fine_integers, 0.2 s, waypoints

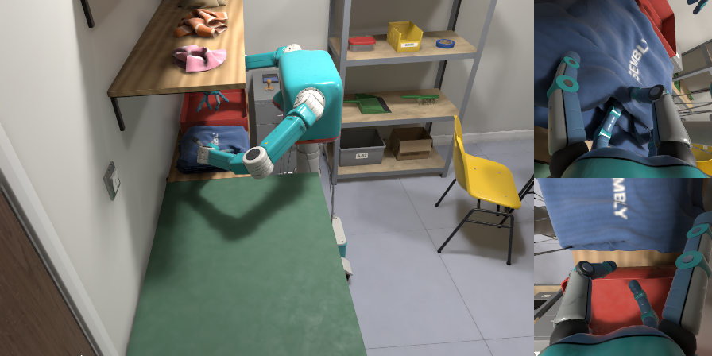R 465 -121 185, -1 19 -98, 71 -69 -14, 29, tips 0 -21 123, 97 0 108, 0 21 123, -97 0 108. L 457 127 88, -3 -87 -49, -1 -49 87, 2, tips 0 15 121, 75 0 122, 0 -1 117, -83 0 119. Base. Camera 230 1699 1112, -1 -80 -61, -100 4 -4
46506,-12085,18527,-27381,-11368,-974,2876,0,-2113,12325,9668,0,10817,0,2103,12326,-9650,0,10818,45743,12694,8809,20805,-285,-322,207,0,1482,12144,7494,0,12224,0,-65,11727,-8302,0,11882,0,0,0

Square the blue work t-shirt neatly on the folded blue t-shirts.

46514,-12075,18526,-27380,-11368,-973,2905,0,-2123,12324,9663,0,10828,0,2076,12330,-9658,0,10810,45707,13916,8699,20996,-282,-332,0,0,-580,10775,7490,0,12228,0,2132,9799,-8404,0,11855,1,0,0
